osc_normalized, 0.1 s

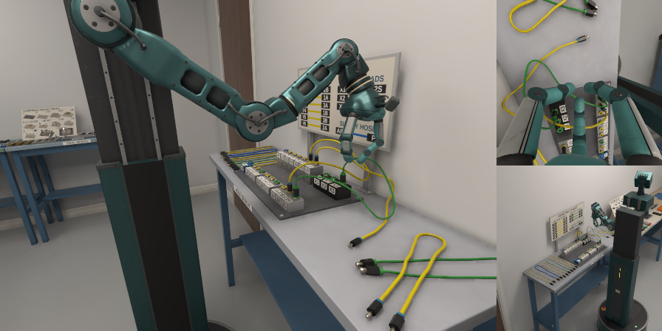R 194 493 1051, 11 -26 -96, -60 -79 14, 18, tips 0 -17 152, 15 9 153, -15 9 153. Base. Camera 676 62 1230, -91 30 -30, 33 94 -6

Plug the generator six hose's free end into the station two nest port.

[0.094, -0.020, -0.082, -0.090, -0.041, -0.032, 0.75, 0.000, 0.000, 0.000, 0.000, 0.000, 0.000, 0.000, 0.000, 0.000, 0.000, 0.000, 0.000]
